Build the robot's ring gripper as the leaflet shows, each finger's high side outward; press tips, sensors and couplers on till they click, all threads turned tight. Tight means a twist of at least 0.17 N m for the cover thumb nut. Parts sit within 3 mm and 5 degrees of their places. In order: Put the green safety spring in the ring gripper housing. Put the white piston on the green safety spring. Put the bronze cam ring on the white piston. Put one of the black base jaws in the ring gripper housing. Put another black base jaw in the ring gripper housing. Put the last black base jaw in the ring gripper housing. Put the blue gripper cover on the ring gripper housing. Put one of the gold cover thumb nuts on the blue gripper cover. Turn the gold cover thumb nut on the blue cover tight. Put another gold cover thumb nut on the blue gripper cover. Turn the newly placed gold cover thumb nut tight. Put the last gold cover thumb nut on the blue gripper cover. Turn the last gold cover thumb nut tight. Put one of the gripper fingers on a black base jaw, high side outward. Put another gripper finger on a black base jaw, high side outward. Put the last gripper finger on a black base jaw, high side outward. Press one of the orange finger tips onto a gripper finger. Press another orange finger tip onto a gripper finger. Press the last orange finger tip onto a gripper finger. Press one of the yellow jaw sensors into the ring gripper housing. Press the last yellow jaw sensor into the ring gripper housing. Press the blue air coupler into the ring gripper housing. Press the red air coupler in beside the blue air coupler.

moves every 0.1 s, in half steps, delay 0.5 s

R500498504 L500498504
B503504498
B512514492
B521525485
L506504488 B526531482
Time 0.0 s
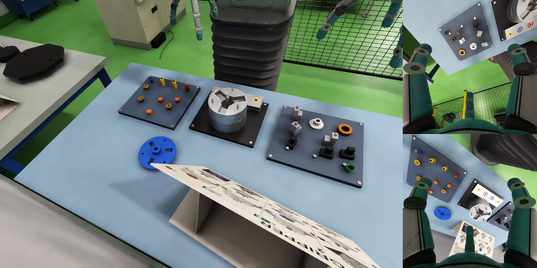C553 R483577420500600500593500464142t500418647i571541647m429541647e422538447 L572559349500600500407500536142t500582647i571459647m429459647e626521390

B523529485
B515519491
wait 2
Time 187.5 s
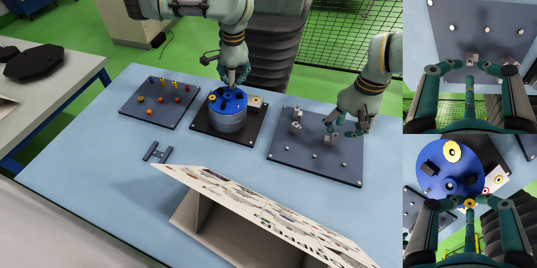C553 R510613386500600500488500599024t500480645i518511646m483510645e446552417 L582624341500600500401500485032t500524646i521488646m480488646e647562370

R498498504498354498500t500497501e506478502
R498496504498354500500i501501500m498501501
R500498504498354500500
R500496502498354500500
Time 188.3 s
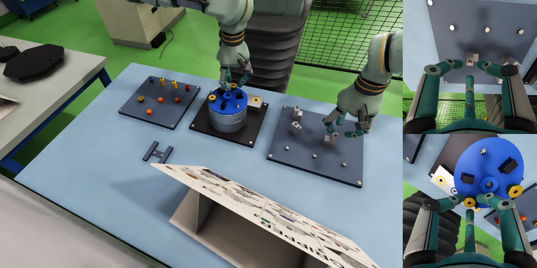C553 R510613386501600500400501490030t500477646i520512646m480512646e448542418 L582624341500600500401500485032t500524646i521488646m480488646e647562370

R500496504498354498500
R500498504498358498500
R500500504498380500500
R500502502500410500500
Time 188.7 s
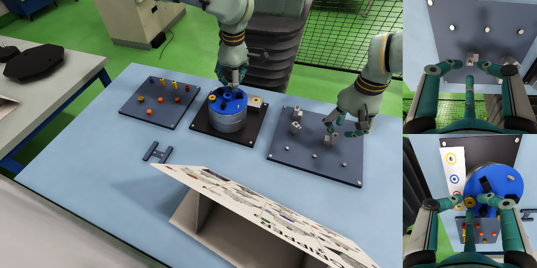C553 R510613386500600501436501423031t500477646i521512646m480512647e449538418 L582624341500600500401500485032t500524646i521488646m480488646e647562370

R498504502500444500500
R498502502
hold
hold
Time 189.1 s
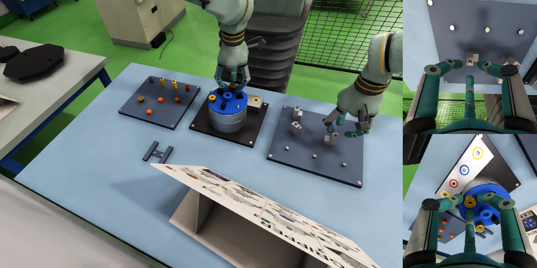C553 R510613386501600500497500400031t500477646i521512646m480512647e450535419 L582624341500600500401500485032t500524646i521488646m480488646e647562370

hold
hold
hold
hold
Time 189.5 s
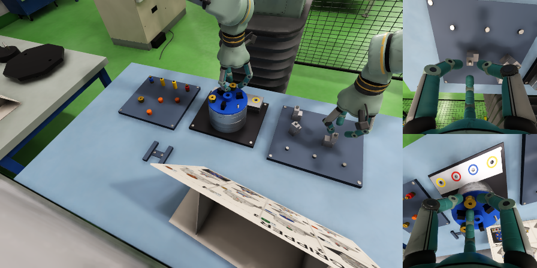C553 R510614386501600501529500404031t500477646i521512646m480512647e451534418 L582624341500600500401500485032t500524646i521488646m480488646e647562370

hold
R500498502
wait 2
R500500502t500504500i496498500m504497500
R500504502
Rt500504500i496498500m504497500
R498502504500502500500i497498499m503498499
R498500504500516500500t500510495i488493493m513493493
R498498504500536500500t500517491i479488487m521488486
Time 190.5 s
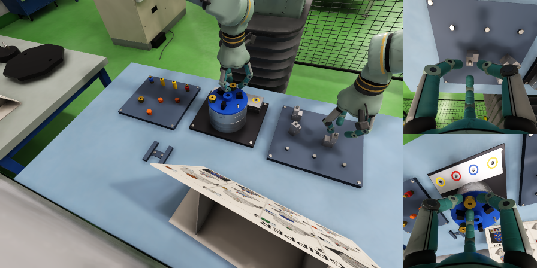C553 R510614386501600501529500404030t500477646i520511646m480512647e451534418 L582624341500600500401500485032t500524646i521488646m480488646e647562370

R500498502500570500500t500518491i478488486m522487486
R500496502500602500500t500518491i477488485m522486485e494524496
R500496502500624500500t500519490i476487484m523485484
R500496502500636500500
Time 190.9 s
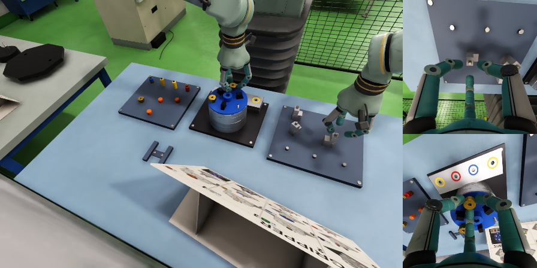C553 R510614386501600501527501404021t500481646i516509646m484509646e451535418 L582624341500600500401500485032t500524646i521488646m480488646e647562370

R500496502500640502500i476488485
R500496502500642502500t500519489i475487484m525485483
R500496502500642500500t500521488i474486482m526484481
R498496502500642500500
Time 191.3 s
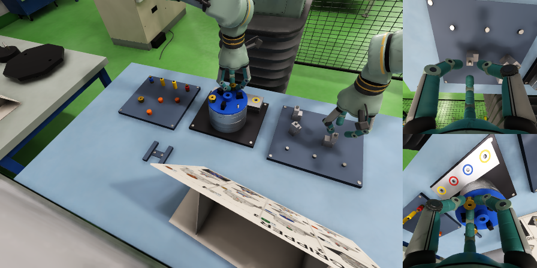C553 R510615386501600501474501403018t500483645i515508645m485509645e450537418 L582623341500600500401500485032t500524646i521488646m480488646e647562370

R498496502500642500500
R500496502500642500500
R500496502500642500500
R500496502500642500500
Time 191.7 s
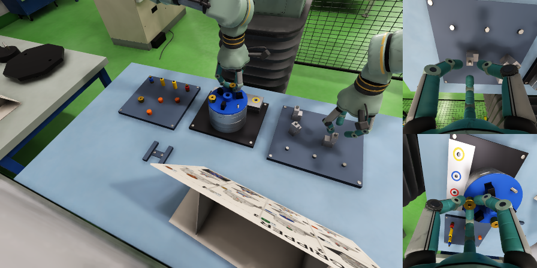C553 R510615386501600501421501439018t500483645i515508645m485508645e449541417 L582624341500600500401500485032t500524646i521488646m480488646e647562370

R498496502502642500500
R498496502502642500500
R500496502502642500500
R500496502500644502500e498536496
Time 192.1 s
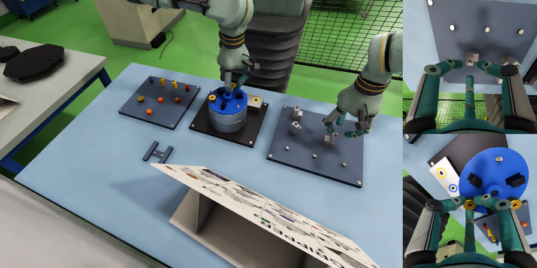C553 R510615386501600500400501510018t500483645i515508645m485508645e448545417 L582624341500600500401500485032t500524646i521488646m480488646e647562370

R500496502500644502500
R500496502500642500500
R498494502500642500500
R498496502502638500500
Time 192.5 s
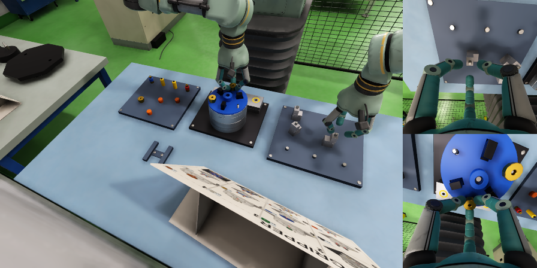C553 R510615386501600500434501575018t500483645i515508645m485508645e447549417 L582624341500600500401500485032t500524646i521488646m480488646e647562370

R500496502502616500500
R500496502500588500500
R500496502500554500500i473486481m527484480
hold
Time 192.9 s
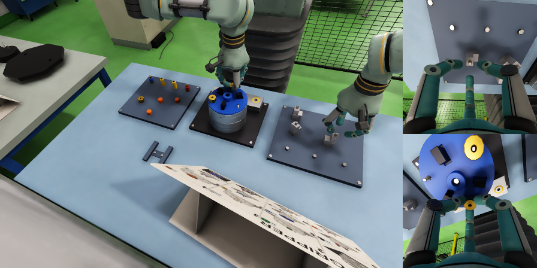C553 R510615386501600500513500599018t500483645i515508645m485508645e447555417 L582624341500600500401500485032t500524646i521488646m480488646e647562370

hold
hold
hold
hold
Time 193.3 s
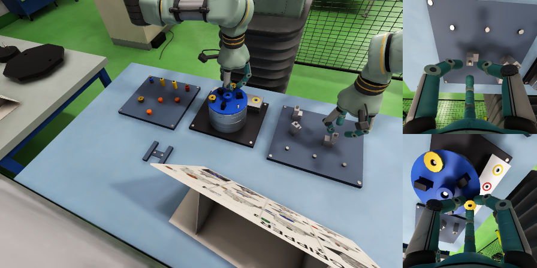C553 R510615386501600500556500583018t500483645i515508645m485508645e447559416 L582624341500600500401500485032t500524646i521488646m480488646e647562370

R498492502t500511495i485493492m515491492
R498488502t500501500i499500500m501500500
R498486502t500499500i501501500m499501500
R500486504500498500500t500497500i502501500m498501500
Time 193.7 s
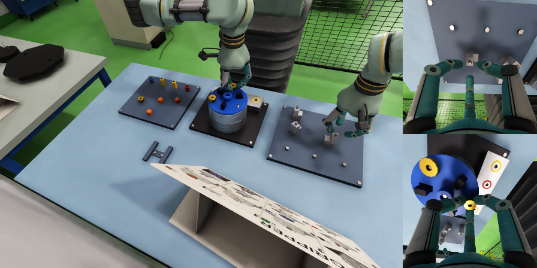C553 R510615386501600500559499581018t500483645i515508645m485509645e447559416 L582624341500600500401500485032t500524646i521488646m480488646e647562370

R500488504500484500500m499500499
R500494504500466500500
R498496504500432500500t500500499
R498498504498404500500t500499500i501501500m498501500e498484502
R498498502498382500500t500498501i502501501m497501501
